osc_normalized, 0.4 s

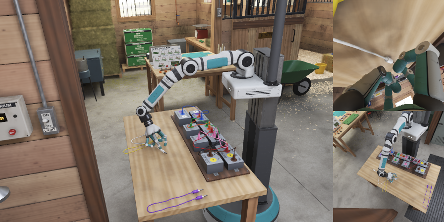R 619 216 19, -40 43 -81, -54 60 59, 49, tips 0 28 100, 26 -8 109, 20 28 146, -20 28 147, -26 -8 108. Base. Camera 559 1564 891, 0 -91 -42, -100 2 -5

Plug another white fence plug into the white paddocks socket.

[0.000, 0.003, -0.152, -0.001, 0.006, 0.002, 0.39, 0.000, 0.000, 0.000, 0.000, 0.000, 0.000, 0.000, 0.000, 0.000, 0.000, 0.000, 0.000, 0.000, 0.000, 0.000, 0.000, 0.000, 0.000]
